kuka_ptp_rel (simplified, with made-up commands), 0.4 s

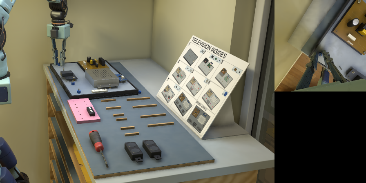R joints -51 40 3 93 -2 47 2, 351 433 56, 0 1 -100, 80 -60 -1, 22. Torso joints 397. Base. Camera 57 -1533 644, 32 88 -35, 95 -32 4

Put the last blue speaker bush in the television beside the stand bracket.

PTP_REL {A1 0.50, A2 -2.81, A3 0.17, A4 -0.51, A5 0.14, A6 3.26, A7 -0.21}
